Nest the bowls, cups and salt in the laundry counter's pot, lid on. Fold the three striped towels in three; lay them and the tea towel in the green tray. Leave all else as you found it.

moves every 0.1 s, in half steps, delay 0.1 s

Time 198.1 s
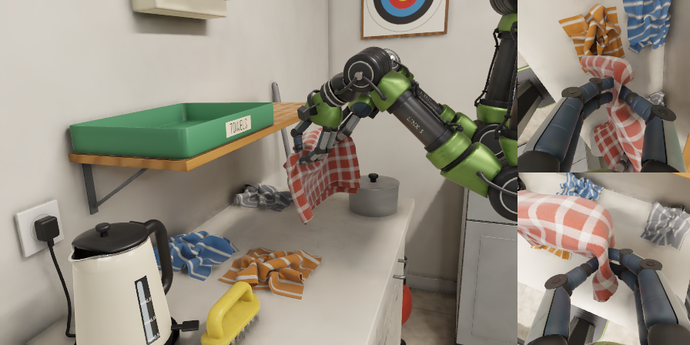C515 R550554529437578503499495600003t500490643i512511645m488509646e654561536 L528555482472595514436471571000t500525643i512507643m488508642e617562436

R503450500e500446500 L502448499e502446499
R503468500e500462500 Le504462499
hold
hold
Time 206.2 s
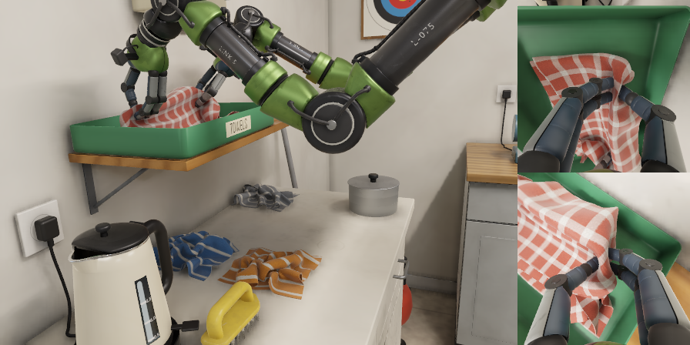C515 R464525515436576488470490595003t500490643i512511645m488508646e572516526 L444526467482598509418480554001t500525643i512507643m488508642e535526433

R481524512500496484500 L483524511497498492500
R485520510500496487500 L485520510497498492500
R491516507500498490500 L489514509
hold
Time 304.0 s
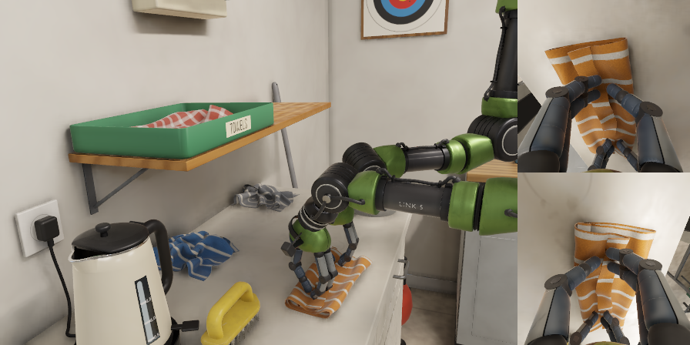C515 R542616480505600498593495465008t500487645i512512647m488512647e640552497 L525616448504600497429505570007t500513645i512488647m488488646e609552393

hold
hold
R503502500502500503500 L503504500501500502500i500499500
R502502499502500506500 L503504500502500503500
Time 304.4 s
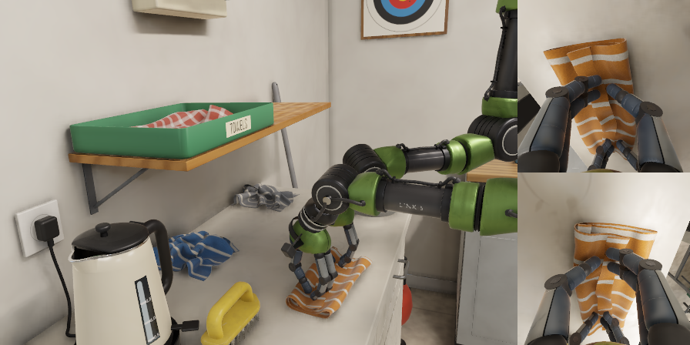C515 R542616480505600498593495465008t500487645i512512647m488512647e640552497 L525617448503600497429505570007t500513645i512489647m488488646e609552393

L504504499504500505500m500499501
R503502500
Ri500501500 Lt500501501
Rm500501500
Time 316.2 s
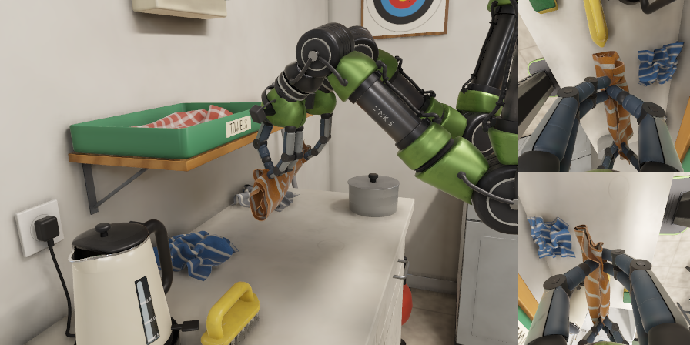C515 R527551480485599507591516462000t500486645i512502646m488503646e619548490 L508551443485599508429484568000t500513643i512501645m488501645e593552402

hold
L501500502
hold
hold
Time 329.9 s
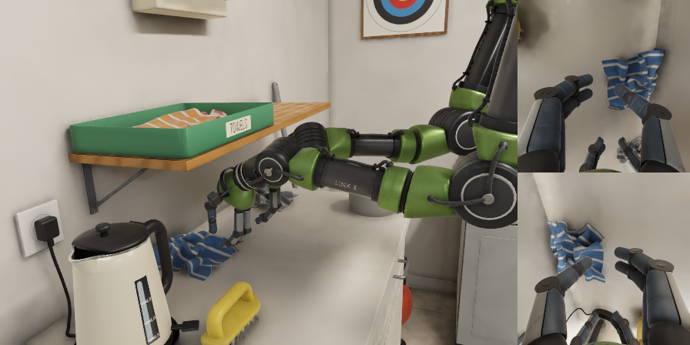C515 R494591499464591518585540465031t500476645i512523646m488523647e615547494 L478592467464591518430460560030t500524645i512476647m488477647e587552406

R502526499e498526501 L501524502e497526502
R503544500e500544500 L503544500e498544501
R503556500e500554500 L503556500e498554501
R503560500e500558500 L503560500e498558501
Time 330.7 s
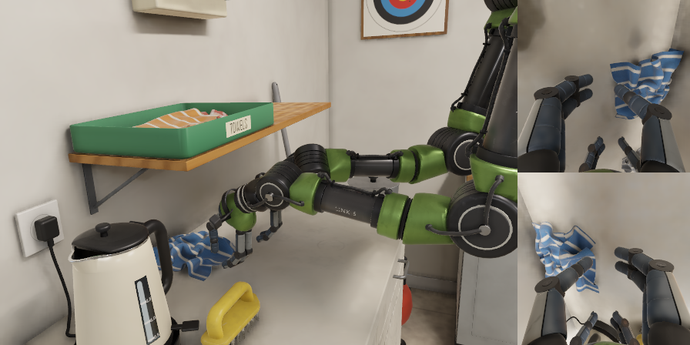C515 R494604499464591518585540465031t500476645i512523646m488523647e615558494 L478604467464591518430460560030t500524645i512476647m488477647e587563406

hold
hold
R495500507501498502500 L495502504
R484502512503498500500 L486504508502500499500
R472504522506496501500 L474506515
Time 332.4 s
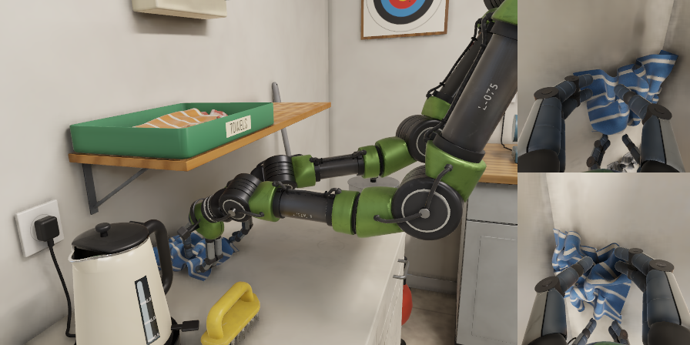C515 R475610513462589526587544477031t500476645i512523646m488523647e597551497 L461611477468591525429459557030t500524645i512476647m488477647e569559414

R498522501 L498520501
R500518500 L500518503
R500514500 L500512503
L501508502
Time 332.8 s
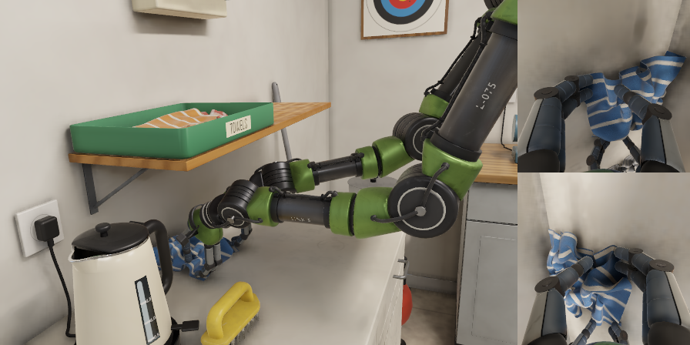C515 R474613514462589526587544477031t500476645i512523646m488523647e595549497 L460614477468591525429460557030t500524645i512476647m488477647e567558415

Li500501500
hold
hold
R501500502
Li500499500m500499500
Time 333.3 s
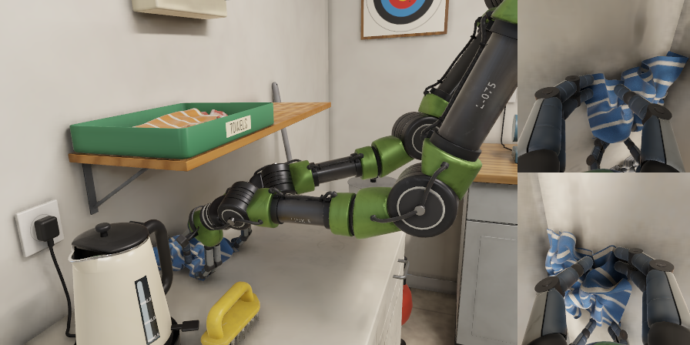C515 R474614513462589526587544477030t500476645i512523646m488522646e594549497 L460615478468591525429459557029t500524645i512478647m488478646e567558415

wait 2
R504500502
R507500502 L504500499
R514502502m500502501 L508500494
R522502503 L514502489i500498501m500498501
R532500502500500497500 L519500482499500498500
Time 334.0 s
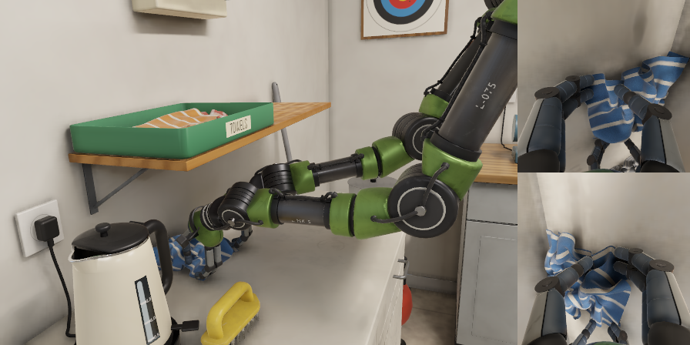C515 R475614514462589526587544477029t500476645i512523646m488521646e596550497 L461615477468591525429460557028t500524645i512478646m488478646e568559415

R539500505 L524500479i500497501m500497501
R544500504499500496500m500505501 L527502476498500497500
R545500505499500496500m500505501 L529502475m500497501
R545500505498500494500m500506501 L529502475i500497501
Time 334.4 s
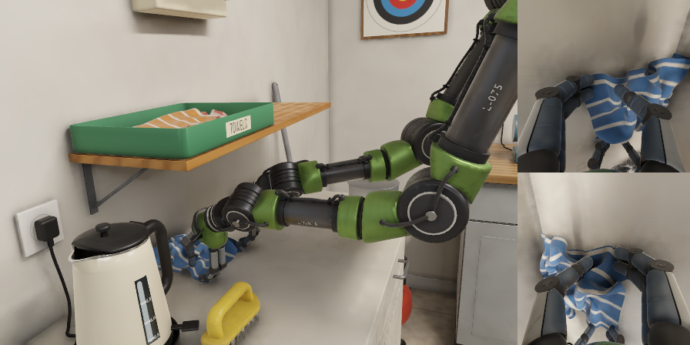C515 R480614514463589526588543477029t500476645i512523646m488521646e600552498 L463615474469592525428461557028t500524645i512478646m488478646e570560413

R547502504m500506502 L529502475498500497500i500496501m500496501
R548502500499500493500 L533502474
R552502495499500493500 L539502472496500495500
R555502489498502491500m500506502 L545502470496500495500m500496501
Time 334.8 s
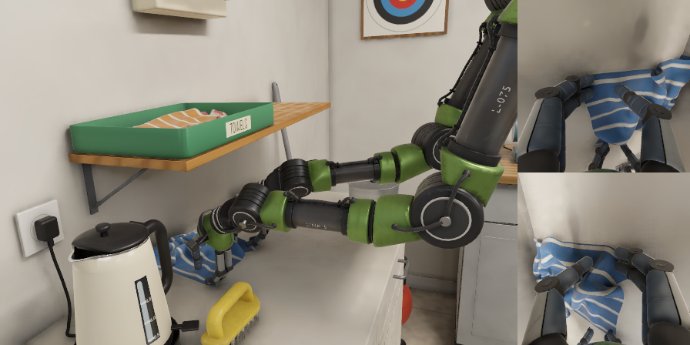C515 R488614514466591525589539477030t500476645i512523646m488521646e608557498 L468615469471593524428462558029t500524645i512478646m488478646e576562410

R559502484498502491500 L551502467495500494500
R560502483498502491500 L554502468495500494500i500496501m500496501
R561502480498502491500m500507502 L555504467495500494500m500496501
R561502480498502491500 L556504468495500494500
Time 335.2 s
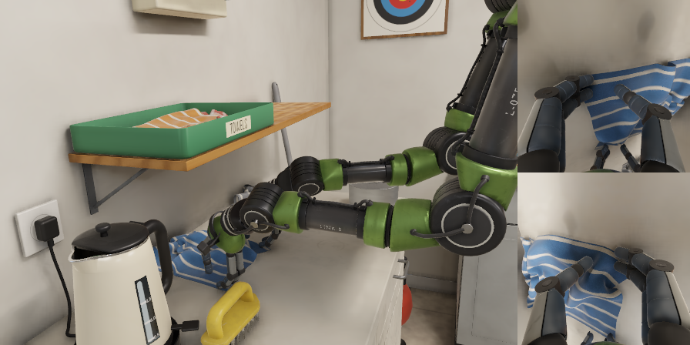C515 R495614512470592524590536475030t500476645i512523646m488522647e613559498 L475615465473594522427465559029t500524645i512477647m488477647e581563408

R561504480498502491500 L556504468495500494500
R561504480498502491500 L556504468495500494500
R559504481498502491500m500507501 L555504469495500494500m500496501
R553504483498502491500 L547504473495500494500
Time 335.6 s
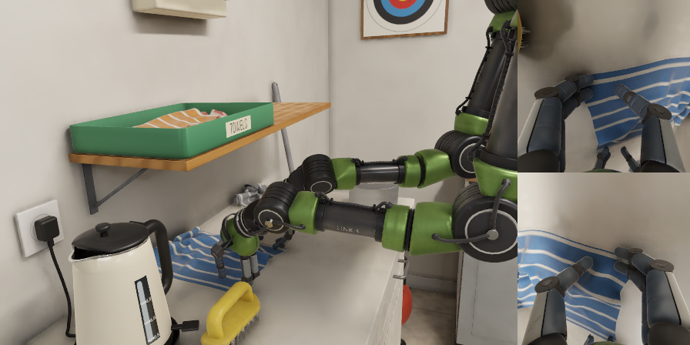C515 R506614508475594523591531474030t500476645i512523646m488522647e622562497 L484615459476595519426470560029t500524645i512477647m488477647e589564404

R542504485m500508501 L538504480
R527502492499502496500 L524502486
R515502496
Rm500507502 L508502497499500498500
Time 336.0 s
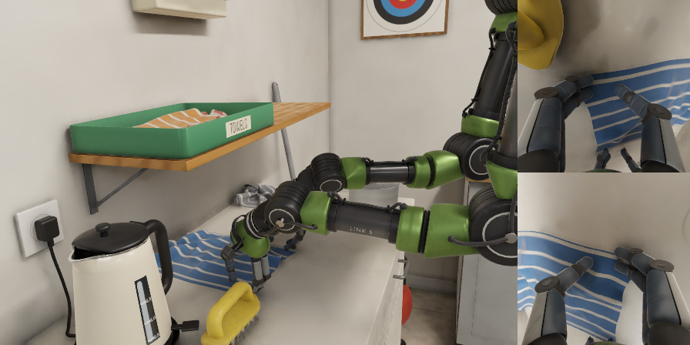C515 R510614507477595523592528473031t500476645i512523646m488524646e625562497 L488615456478596517425472560029t500524645i512477647m488477647e593565402

hold
Rm500506502
hold
Rm500505502
R503498500498502497500 L503498500498500497500
R504492499492502493500 L503492500495500494500m500496501
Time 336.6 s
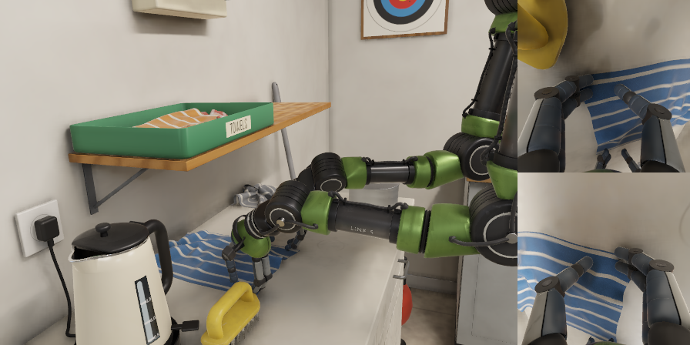C515 R511614506478595522592528472031t500476645i512523646m488523647e626562497 L488616456479596517425473560030t500524645i512477647m488477647e593565402

R506486498486506488500 L504486499491500489500
R509482493480510485500 L508480497488498484500i500498500
R514482486478514482500m500501500 L513480494484498480500i500501500m500501500
R519486479478518479500m500496498 L518484494484496477500i500503499m500503499
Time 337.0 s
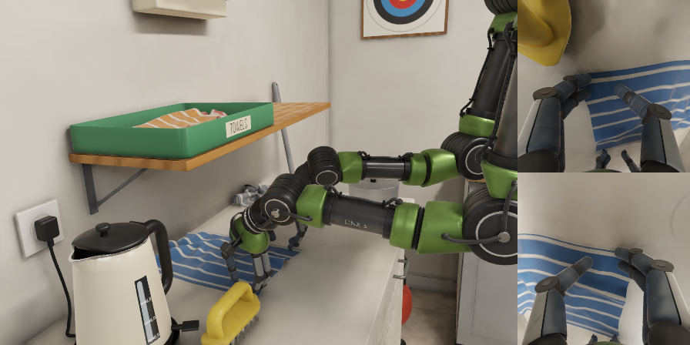C515 R512613505485598515592519466033t500476645i512523646m488528648e623562497 L489614456486598511423482561033t500524645i512474647m488474647e590565403

R523490477477520477500m500495498 L519488492484496477500
R523492474478520479500 L521490491484496477500
R519492479481518482500 L517492492485496481500
R518496484486514486500 L515494493488498484500m500501500
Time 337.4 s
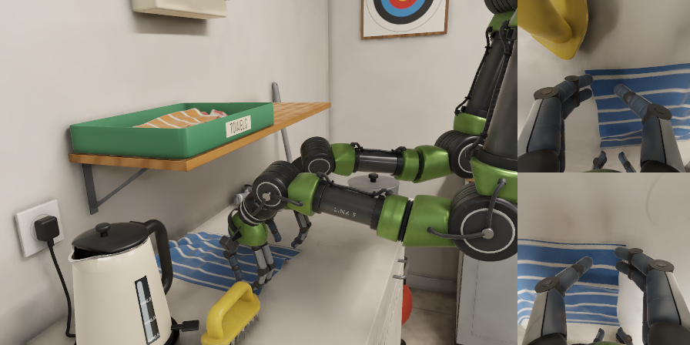C515 R515612502496600505590506457031t500476645i512523646m488524647e620561497 L492612455496600503421495561030t500524645i512477647m488476647e587564405

R510496490490508490500
hold
hold
R504498499
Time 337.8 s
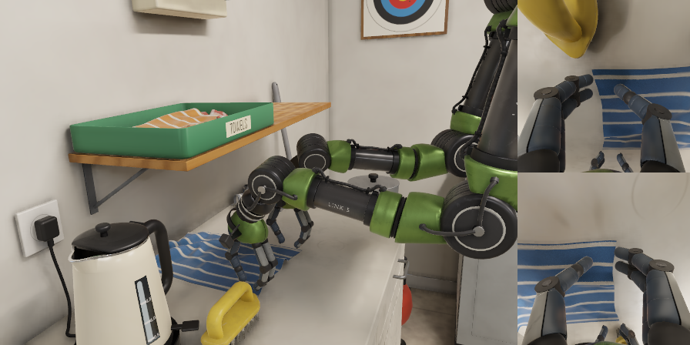C515 R516611500501600499588498452031t500476645i512523646m488524646e618560497 L493612454501600499420502560030t500524645i512477646m488477647e585564406

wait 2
R500506500500498500500 L500504503
R496512501501496502500 L496510508
R493518501501494502500 L495518509
R493522501 L493522511
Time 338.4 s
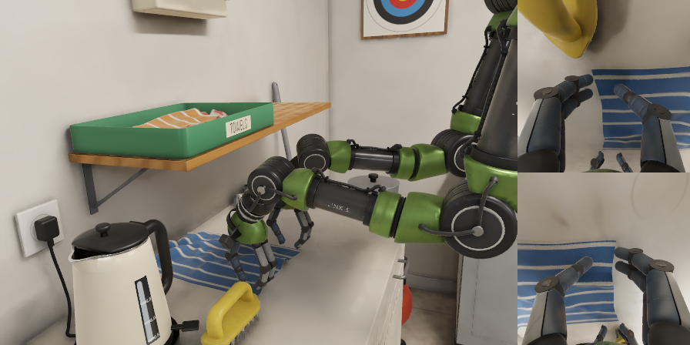C515 R516612500501600499588498453031t500476645i512523646m488524646e617560497 L493613454501600499420502560030t500524645i512477646m488477647e584564407

R497524500 L495522507
R499522498 L498520504
R502518499 L501516502
R502512499 L503512500
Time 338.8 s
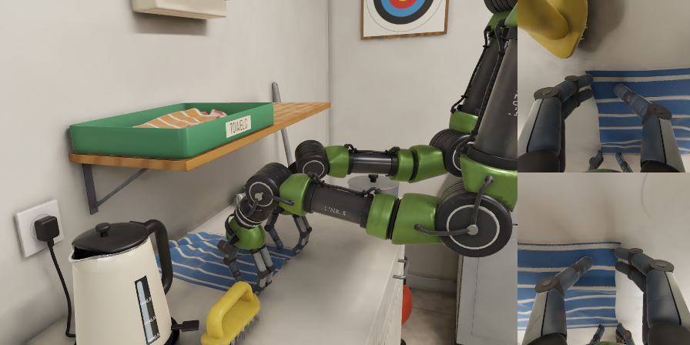C515 R515616500501600500589499455031t500476645i512523646m488524646e617560497 L492616455502600499420502560030t500524645i512477646m488477647e583563407

hold
R503506500 Lt500501500
hold
Rt500503499i500497499m500497499
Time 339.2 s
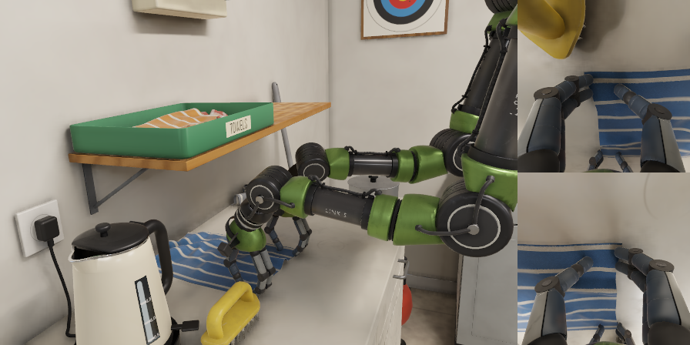C515 R515617500500600500589500455030t500476645i512523646m488524646e617560497 L492617455501600499420501560029t500524645i512477646m488477647e583563407

R503506500499498498500t500507499i500495499m500494499
Rt500508498i500493499m500493499 Lt500501501
R504504499t500507498m500494499
Rt500503500
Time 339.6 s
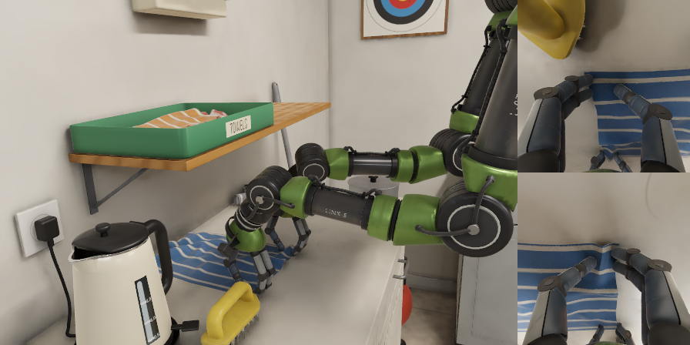C515 R515617500501600500590499456017t500483643i512518645m488517645e617560497 L492617455501600499420501560029t500523645i512477646m488477647e583563407

Rm500499500 Lt500501501m500501500
Rt500507498i500494498m500494498 Lt500496500i500505500m500505500
R504502499t500517492i500486495m500486495 L505506496
R506502498499500498500t500523489i500481493m500481493 Lt500495500m500505500
R506500498m500484494 L509506495498498497500t500495500i500505500m500505500
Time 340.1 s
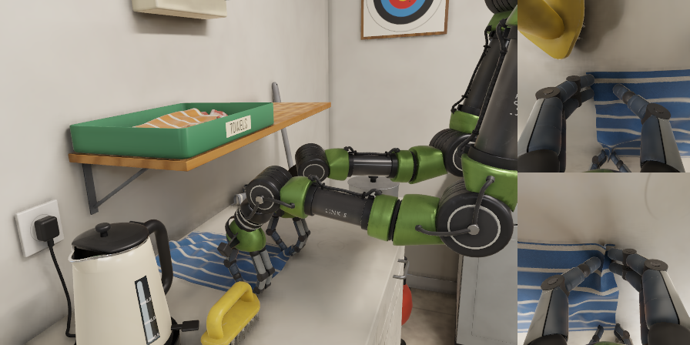C515 R515617500501600499590499456000t500493640i512509642m488509643e617560497 L492617456501600499420501560023t500521645i512480646m488481647e583563407

R506498498t500514493i500487495m500486494 Li500504500m500505500
R507500499t500514493i500487495m500486494 L509504495t500496500i500504500m500505500
R506500498499500498500 L508504497498500497500t500496500i500505500m500505500
R506500498 L508504497m500505500
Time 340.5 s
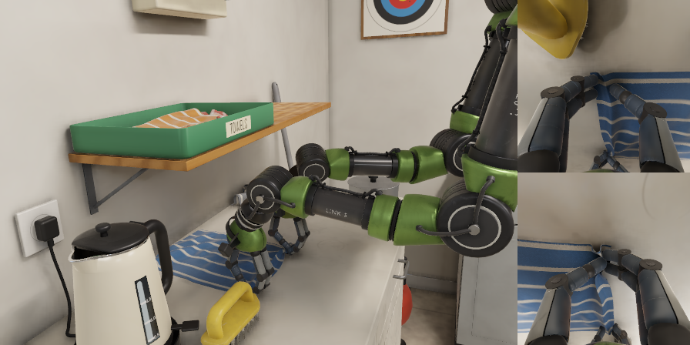C515 R516617500502600499590498456000t500495639i512507643m488507643e617560497 L492617455501600499420502560014t500516645i512485646m488485647e583563407

R506500498t500515492i500486494m500486493 L508504497t500497501i500505501m500506500
Lt500497501i500505500m500506500
Rt500516492 L505504496t500497501i500505500m500506500
Lt500496501i500506500m500506500
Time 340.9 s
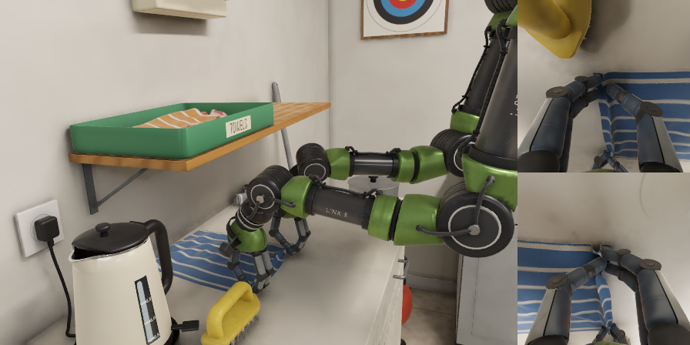C515 R516617499502600498590497456000t500495640i512507643m488507643e617560497 L493617455502600498420503560004t500512645i512490647m488491647e583563407

Lt500495500m500506499
Ri500485493m500486493 Lt500497500i500506499m500507499
Lt500500499i500507499
Rt500516491 Lt500492497i500508497m500507497
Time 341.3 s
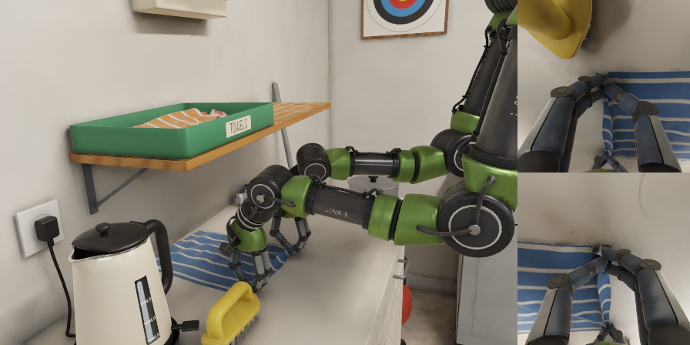C515 R516617499502600498590497456000t500496640i512507643m488506643e617560497 L493617455502600498420503560000t500510646i512492648m488495648e583563407

Lt500481490i500515492m500515492
Lt500472484i500521488m500521487
L504506499t500471482i500522487m500523486
hold
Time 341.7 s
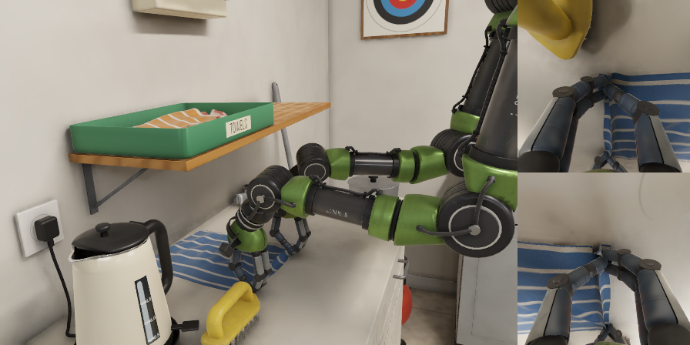C515 R516617499502600498590497456000t500496640i512507643m488506643e617560497 L493617455502600498420503560000t500508644i512495646m488498646e583563407

Lt500473484m500521488
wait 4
R504496499 L506500498
R506492498501500502500 L508496497500502500500
R509486498 L509488495501504502500
R510482497502500503500 L511482494
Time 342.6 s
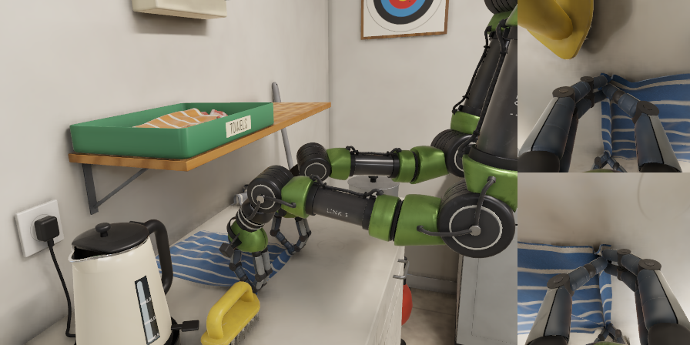C515 R517616499502600499590498456000t500496640i512507643m488506643e618561497 L493617454502600498420503560000t500507644i512496646m488498646e584564407

R512478496 L512476496502504503500
R513476494501500504500m500485493 L512474496502504503500
R515474493501500504500 L513472494502504503500
R515472493501500504500 L515472493502504503500
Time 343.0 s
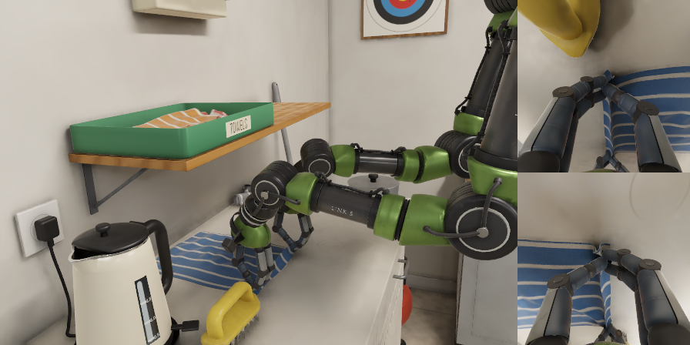C515 R518613499500600500590499456000t500496640i512507643m488506643e620561497 L495614454501600499421501562000t500507644i512496646m488498646e586564406

R518470491502500503500 L518470491502504503500
R521470491502500503500 L521468491502504503500
R523468490502500503500 L523466490501504504500
R524468491502500503500 L523468490501504504500
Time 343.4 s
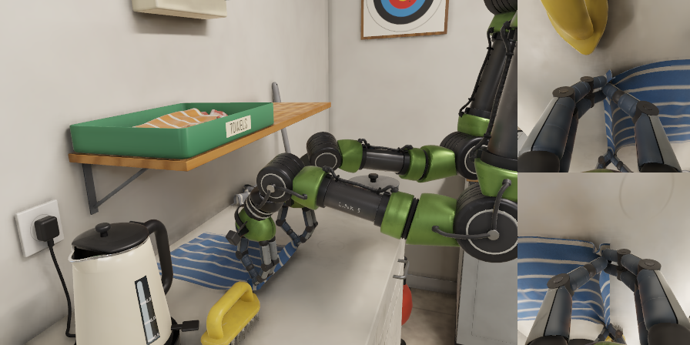C515 R521609497498600501590502456000t500496640i512507643m488506643e624562497 L497608452499600501423498564000t500507644i512496646m488498646e589564404

R519472492502500503500 L520472489501504504500
R515478493 L515478493
L509486495
R506494498
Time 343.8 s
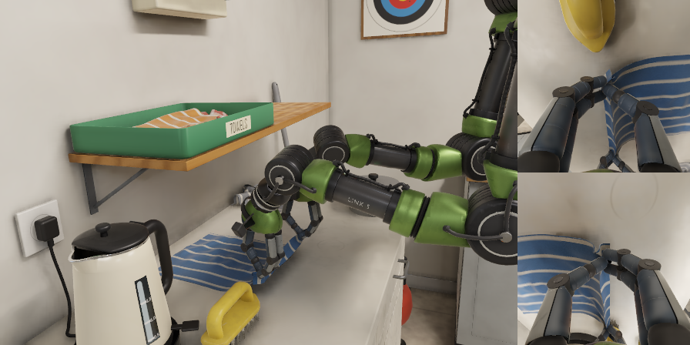C515 R523605496497600502590504456000t500496640i512507643m488506643e626563496 L500605451497600501424497565000t500507644i512496646m488498646e592565403

hold
hold
hold
R509484498 L509484498500502500500
R513468497 L513468494
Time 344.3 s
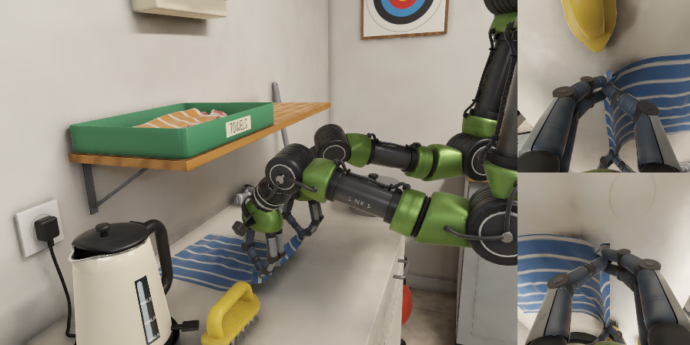C515 R524605496497600502590504456000t500496640i512507643m488506643e626563496 L500605451497600501424497565000t500507644i512496646m488498646e592565403

R521446494500500503500 L519446492501502502500
R525430493 L525432490501502502500
R528420490 L530420489501504502500
R528416490501500502500 L531416488
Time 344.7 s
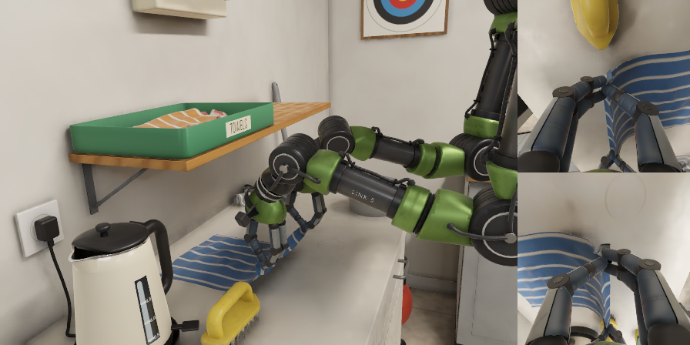C515 R526598495496600502590504456000t500496640i512507643m488506643e628563496 L502598450496600502425496566000t500507644i512496646m488498646e593565402

R530416489 L530414486501504502500
R530416489501500502500 L530414486
R530414489 L530414486500504503500
R528414490501500502500 L530414486500504503500
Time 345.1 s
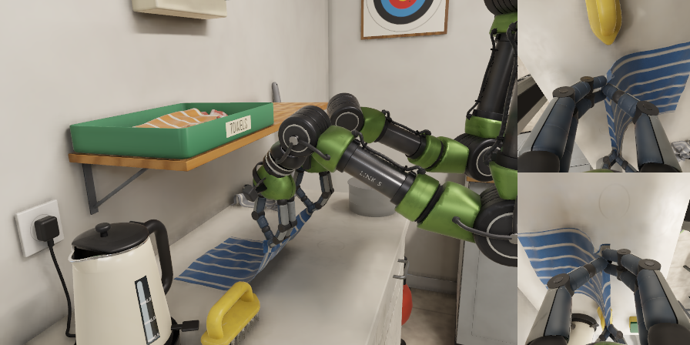C515 R530585493495600502589506456000t500496640i512507643m488506643e628563496 L506585448495600503426495567000t500507644i512496646m488498646e594565402

R528414490501502502500 L530414486500504503500
R528414490502502503500i500484493 L530414486500504503500
R530414489 L530414486501504502500
R530416489502500503500 L528416488501504502500
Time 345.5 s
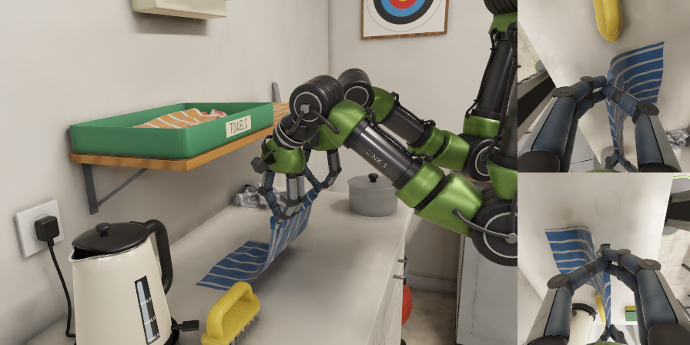C515 R535570491493600503589508455000t500496640i512507644m488506643e626562495 L511570445493600503428493569000t500507644i512496646m488498646e592565402

R527428492 L525428490501504502500
R521444494t500517491 L521444491
R513466497 L513464494
Rm500485493
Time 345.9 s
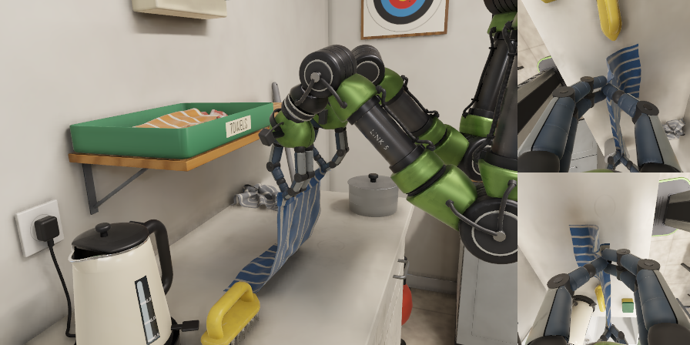C515 R538560490492600504589509455000t500496640i512507644m488506644e623562494 L514560444492600504429492570000t500507644i512496646m488498646e589564404

Rt500517490
R503496500i500483492m500484492
hold
hold
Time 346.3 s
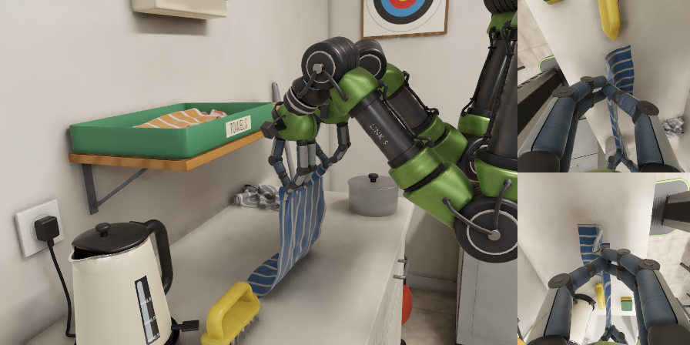C515 R538558490492600504589509455000t500496641i512507644m488506644e622561493 L515558443493600504429492570000t500507644i512496646m488498646e588564404

hold
hold
hold
hold
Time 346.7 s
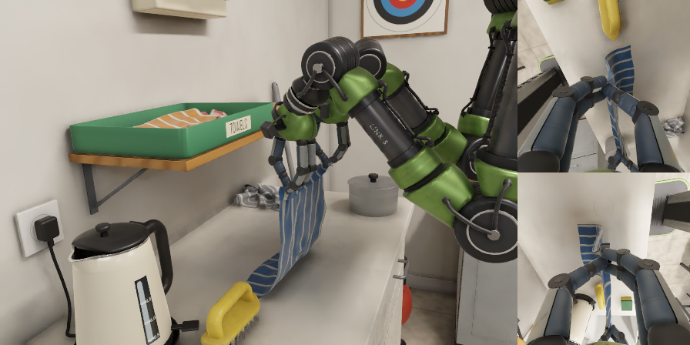C515 R538558490492600504589509455000t500496641i512507644m488506644e622561493 L515558443493600504429492570000t500507644i512496646m488498646e588564404

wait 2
R512510496 L510510497
R521524491499500498500 L519524492499498498500
R534542486 L532542485
R544554481498500497500 L541554481498496497500
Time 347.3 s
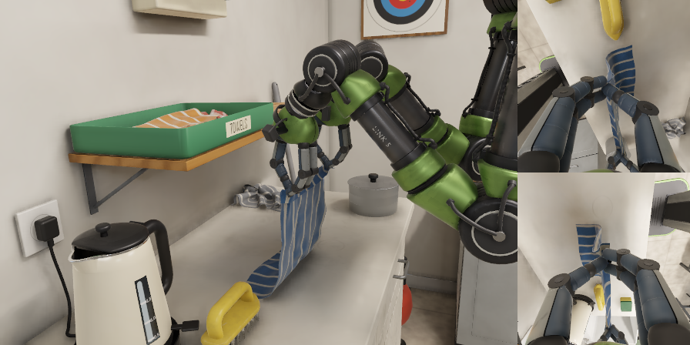C515 R540560489492600504589508455000t500496641i512507644m488506644e623562493 L516560443493600504429493570000t500507644i512496646m488498646e590565403

R551562477498500497500 L547562478498496497500
R553566476498500494500 L548566477499496496500
R554568478498500494500 L547568478499496496500
R553570476498500494500 L545568477498498494500
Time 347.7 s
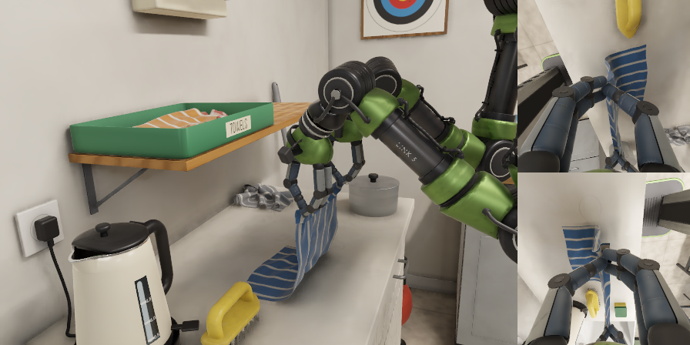C515 R547570485495600503589506455000t500496641i512507644m488506644e633564495 L523570439495600502428495569000t500507644i512496646m488498646e601565398

R551568477 L544566478496498495500
R548564477498500497500 L544564478496498495500
R547562478498500497500 L544562478
R545560480496500495500 L542562479498498497500
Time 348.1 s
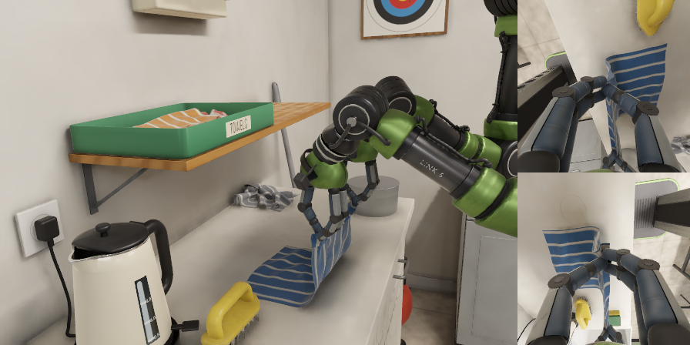C515 R555582481497600502589503455000t500496641i512507644m488506644e645565498 L530582436498600501427498568000t500507644i512496646m488498646e616563392

R544560481 L541560481
R540560483 L536558481499498498500
R534558486499500498500 L532556485499498498500
R527554489 L524554489
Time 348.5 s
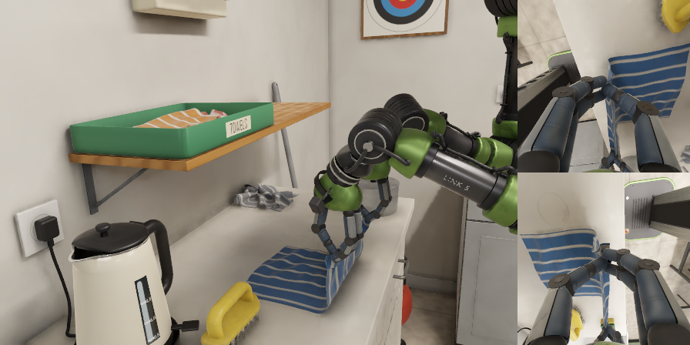C515 R561590478499600500589501455000t500496641i512507644m488506644e651565500 L535590433499600500426500567000t500507644i512496646m488498646e623561389

R518552494 L515552493
R508550497 L505550496
R497548502 L496548501
R489546506 L488546504
